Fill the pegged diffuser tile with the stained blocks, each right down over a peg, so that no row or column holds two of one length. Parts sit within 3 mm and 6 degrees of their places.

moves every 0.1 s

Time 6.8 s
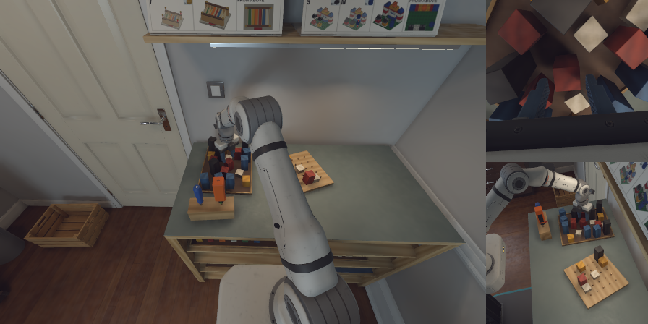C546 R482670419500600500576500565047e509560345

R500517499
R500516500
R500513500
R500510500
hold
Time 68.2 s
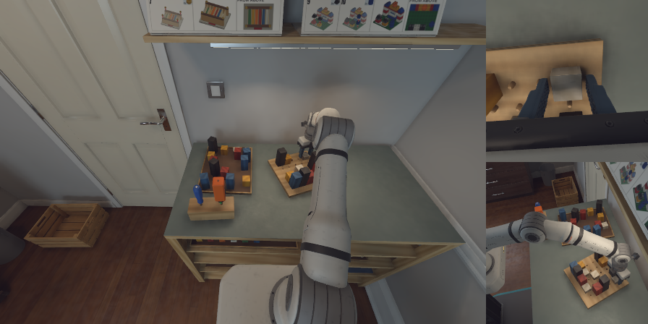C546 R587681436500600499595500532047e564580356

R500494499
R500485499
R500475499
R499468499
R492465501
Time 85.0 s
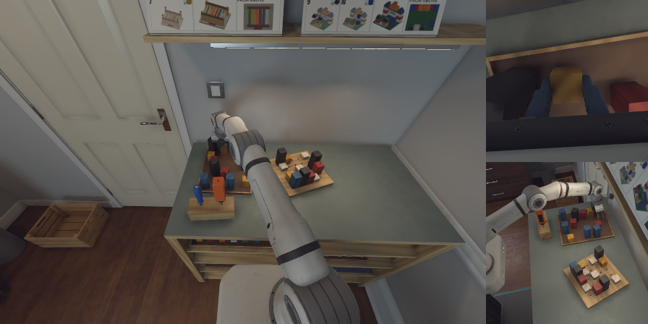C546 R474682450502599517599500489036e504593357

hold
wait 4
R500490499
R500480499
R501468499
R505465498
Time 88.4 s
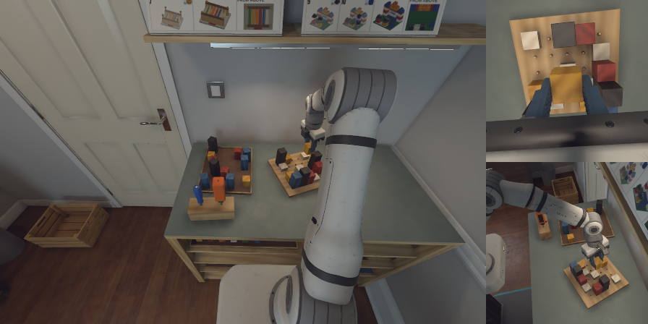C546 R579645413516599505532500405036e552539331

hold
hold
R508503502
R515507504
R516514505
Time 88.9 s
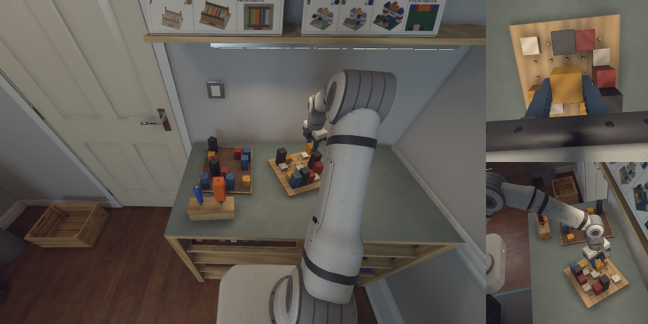C546 R582647414516599505531500405036e554541332

R510518504
R504518502
R502518500
R501517500
R500517500
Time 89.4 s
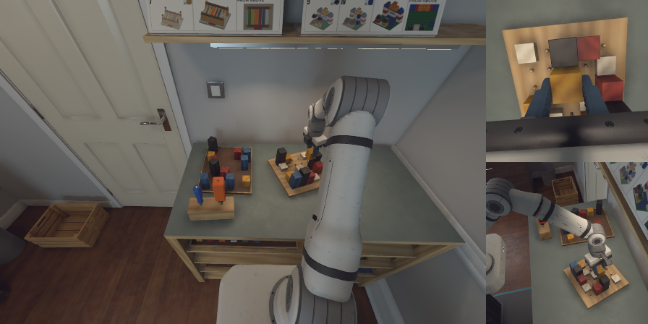C546 R584656415516599505532500405036e556545336

R500517500
R500517500
R500517500
R500517500
R501517500
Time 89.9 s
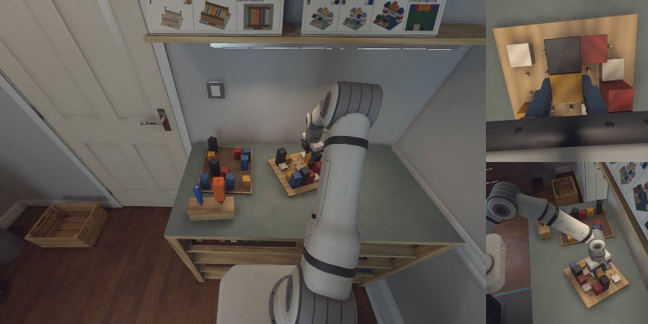C546 R584665415516599505532500405036e557549340

R501518500
R501517500
R500517500
R500517499
R499516500
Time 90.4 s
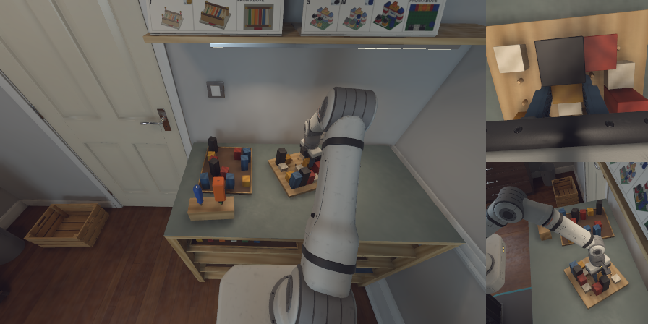C546 R584674415516599505532500405036e558553343

R499514500
R499511500
R501507500
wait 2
R500500500
hold
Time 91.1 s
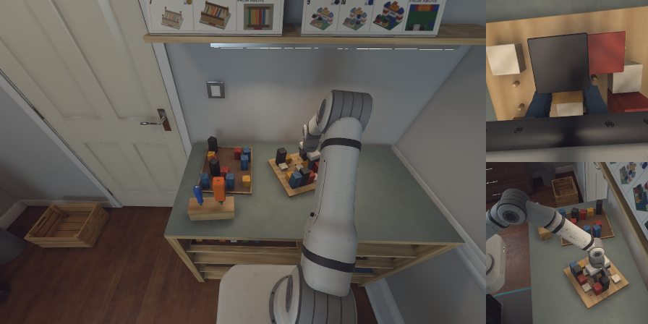C546 R584677415516599505532500405036e558556345

hold
hold
R500500500500500500511
hold
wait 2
R500496500
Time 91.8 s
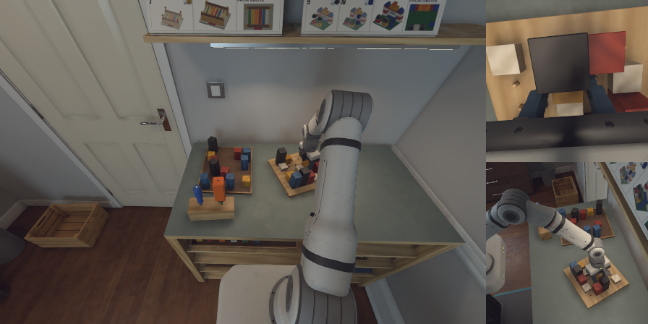C546 R584678415516599505532500405047e558556345

R500488499
R500478499
R500469499
R500465499
R500463500
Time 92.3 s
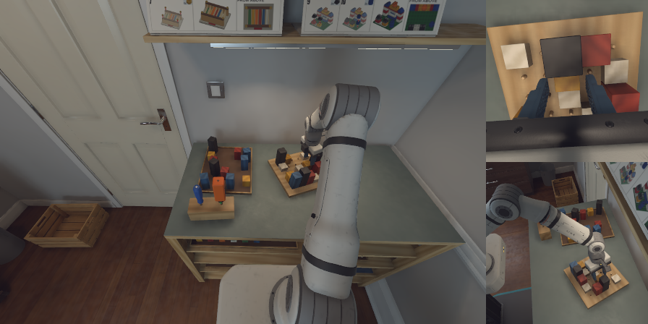C546 R584666415516599505532500405047e557550340

R497463500500499500500
R491465501
R480469503500498500500
R463477507500496500500
R450486509499492501500
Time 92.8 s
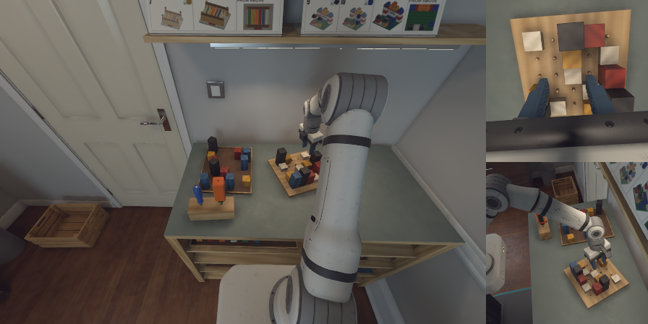C546 R576650417516599506535500406047e552542335

R444493510499487502500
R444498510499484503500
R443500510499482503500
R442501510498482502500
R442501510498482502500
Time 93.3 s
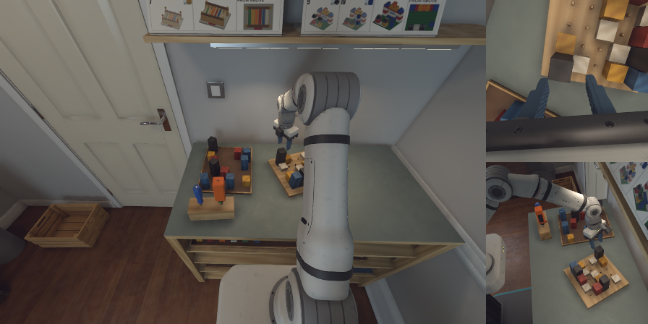C546 R547648422511599507559500419047e540543336

R443501510498482502500
R444500509499481503500
R443500509498481503500
R443500509498482502500
R443501509498482502500
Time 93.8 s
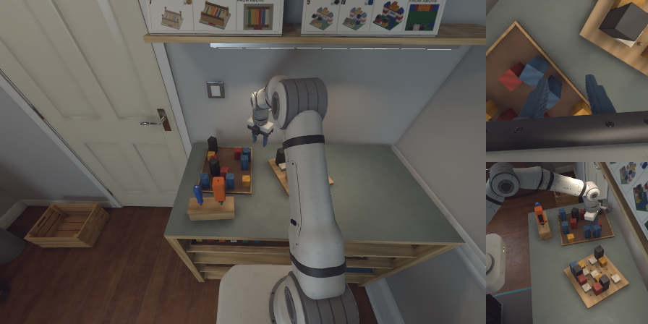C546 R518649427505600506581499442047e528548340

R443501509498482502500
R444500509498482502500
R444500510498482501500
R443500509498482501500
R443500509497482501500
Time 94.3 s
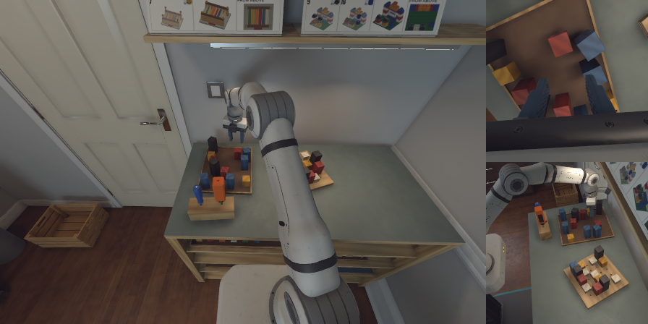C546 R490649431502600503596499471047e514558345

R444501509497482501500
R445504509498485501500
R447508509499489501500
R452515508500494500500
R462520506500497500500
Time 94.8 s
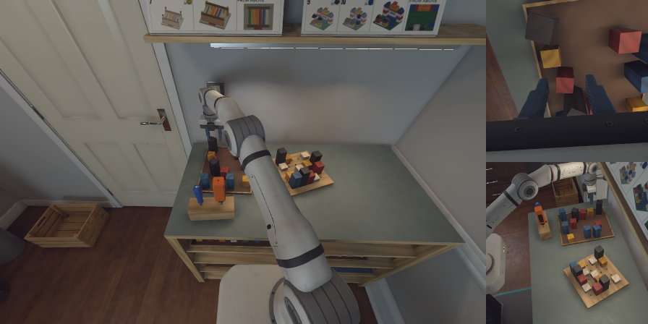C546 R462652436501600500600499493047e500579352

R478522504
R492517502
hold
R500502500
hold
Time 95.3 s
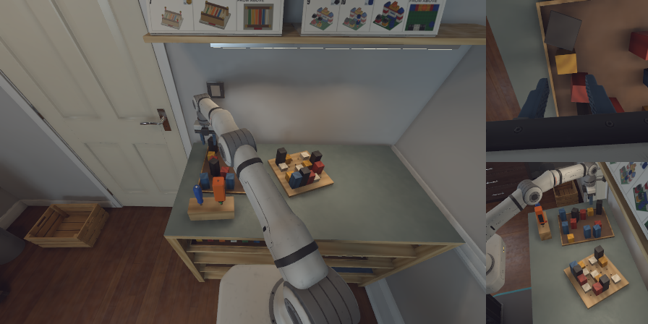C546 R457659437501600500600499494047e497589353

hold
R500507500500499500500
R500515500
R500525500500499500500
R500529500
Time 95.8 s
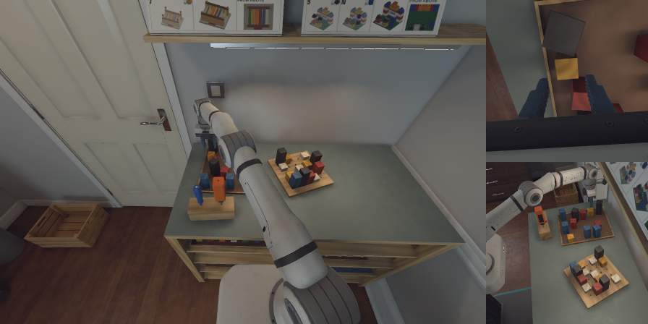C546 R457666437500600500600500495047e496591354

R500527500
R500519500
R500509500
hold
R500500500
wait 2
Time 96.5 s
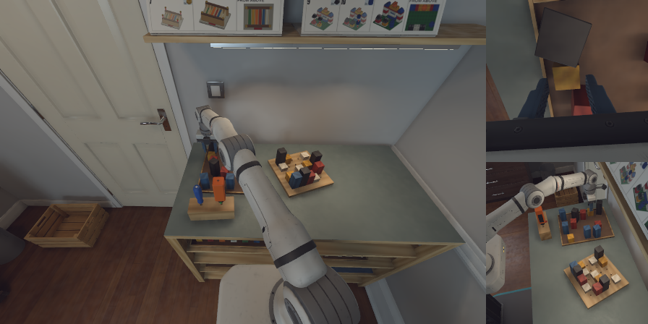C546 R457673437500600500600500495047e496595355

R500505500
R500511500
R500515500
R500514500
R500512500
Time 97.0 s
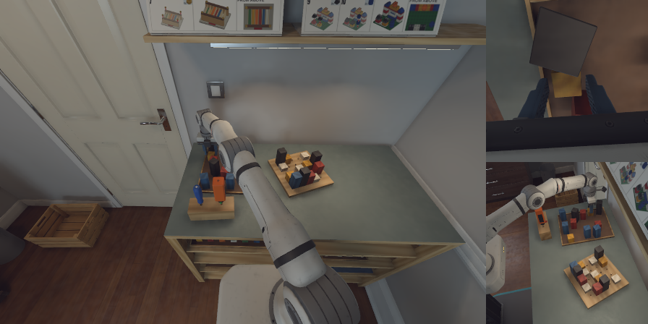C546 R457678437500600500600500495047e496598355

R500510500
hold
R500502499
hold
R500500500500500500481
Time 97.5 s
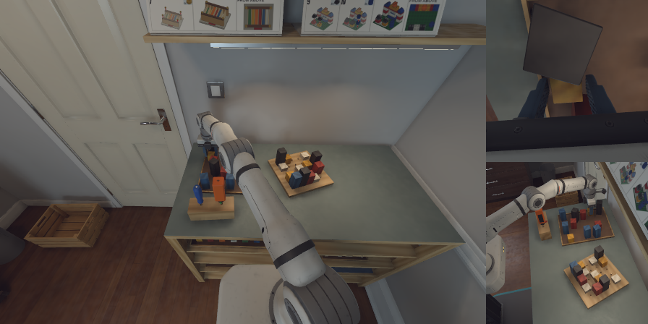C546 R457681437500600500600500495047e496599355

hold
hold
hold
hold
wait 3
R500490499
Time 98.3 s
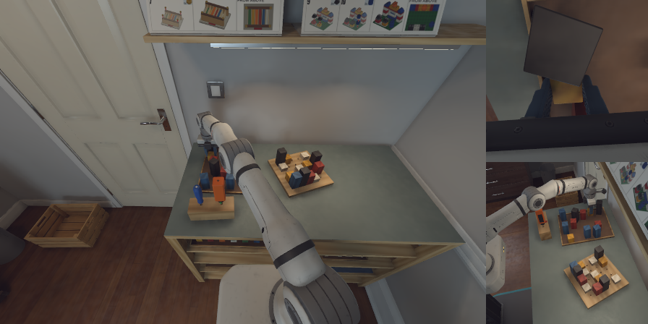C546 R457681437500600500600500495036e496599355

R500480499
R500469499
R500466499
R500463500
R500463499
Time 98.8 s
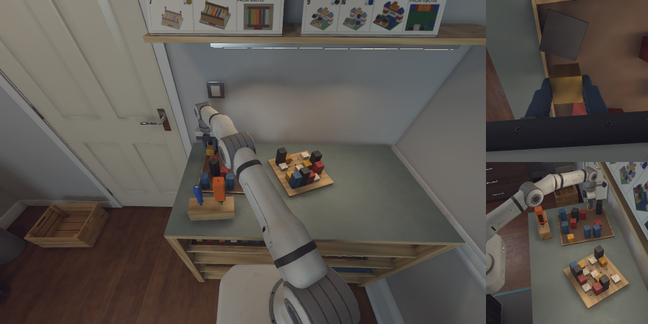C546 R457667437500600500600500495036e496592354

R501462500
R502463499
R509464498
R520467497500502500500
R535473495500506500500
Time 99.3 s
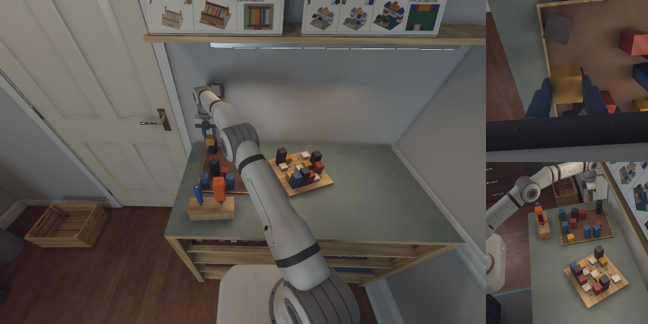C546 R460649437500600500600500494036e499581352

R547481493500510500500
R554488492500514500500
R556493492500518500500
R556495492499520500500
R556496492499520499500
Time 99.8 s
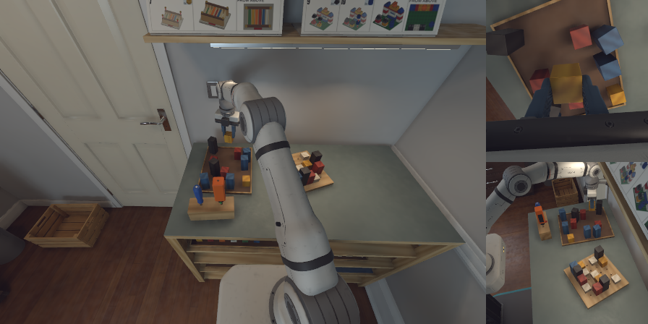C546 R486643433500600500595500469036e513560346

R556496493499520499500
R556496493500520500500
R556496492500520500500
R556495492500520500500
R556496492500520499500
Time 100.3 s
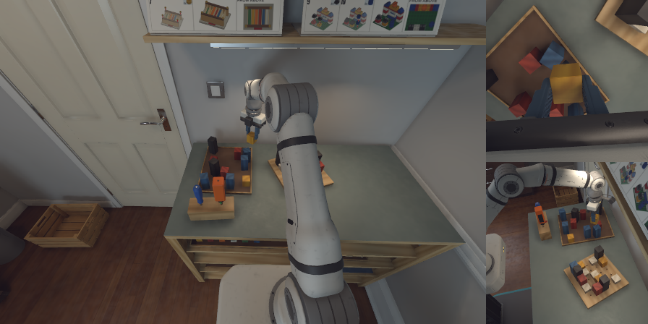C546 R515641429500600500578500438036e527550342

R556496493500520499500
R556496492500520500500
R556495493500520500500
R556496492500520500500
R555497492500519500500
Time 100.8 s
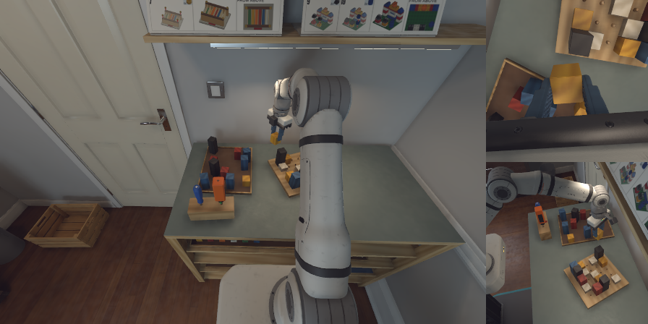C546 R543639425500600500552500414036e541545338

R555498492500517500500
R555501492499514499500
R550509494499509499500
R541516495500505500500
R526519497
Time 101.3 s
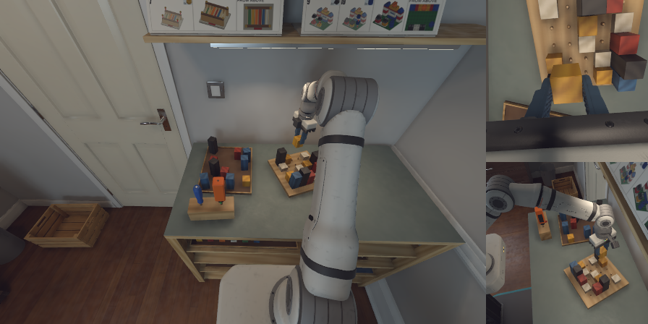C546 R569642422500600499532499405036e552546338

R512517498
R502511499
R500505500
R500500500
hold
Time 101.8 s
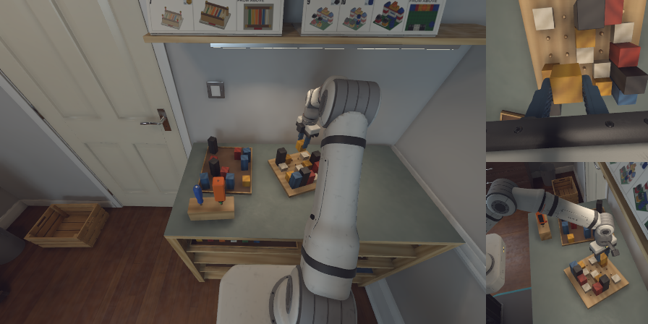C546 R572647421500600500532500405036e554547339

hold
hold
R500508499
R501519499
R501530499
R500534500
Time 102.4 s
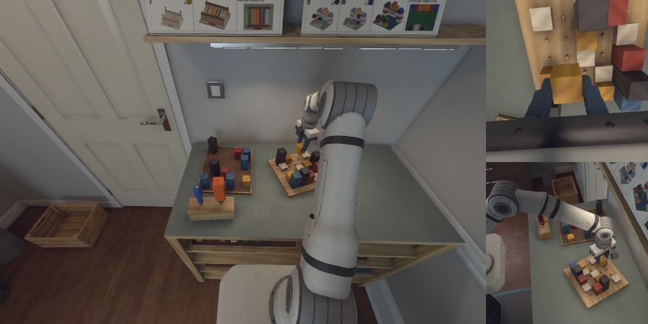C546 R572654421500600500532500405036e555550341

R500533500
R500529500
R500523500
R500519500500501500500
R500516501
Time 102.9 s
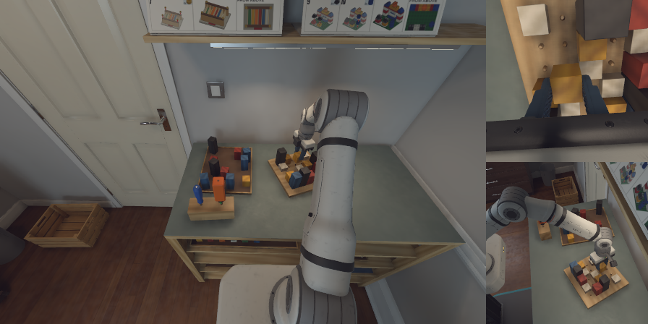C546 R572668421500600499532500405036e556556346

R500516501500500500500
R500517500
R500516499
R500514499
R500511500
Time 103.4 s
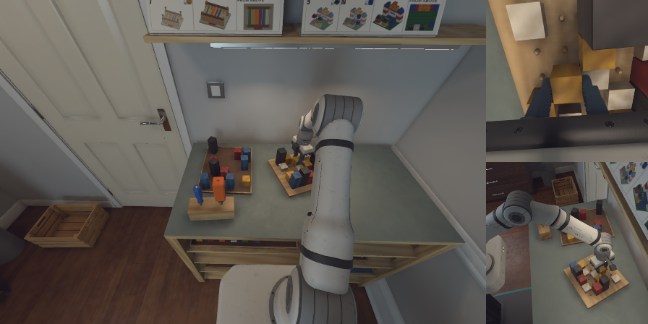C546 R572676421500600499532500405036e556560348

hold
R500501500
hold
hold
R500501500500500500511
hold
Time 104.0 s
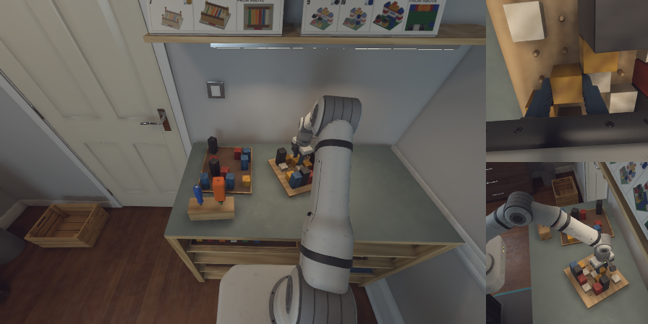C546 R572677421500600500532500405040e557561349

hold
hold
R500494499
R500486499
R500475500
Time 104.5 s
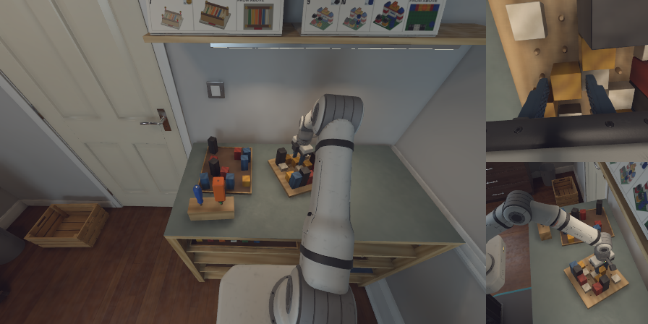C546 R572674421500600500532500405047e556560348

R500467500
R494464497500499500500
R484465492500496500500
R470470487500488500500
R458478483499479500500
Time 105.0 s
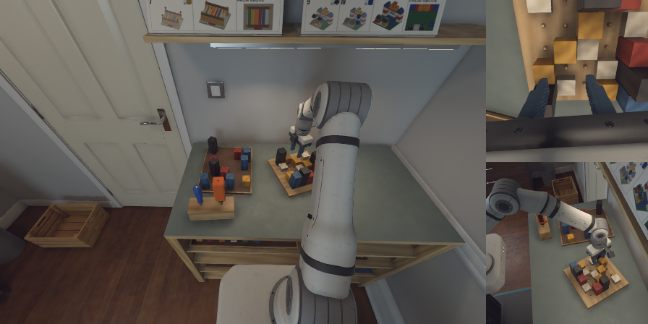C546 R564658418500600500542500409047e552549341

R451486480499472500500
R448491478500469500500
R447493478500468500500
R447493478500467500500
R448494478500467500500
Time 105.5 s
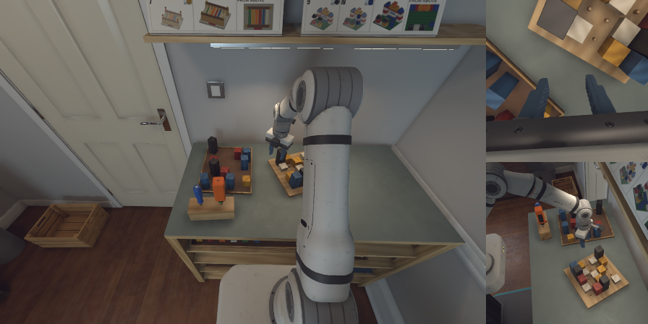C546 R537653407501600500584499445047e539539332

R448495478500468500500
R447496478500468500500
R447497479500468500500
R451503479499474500500
R456511481499482501500
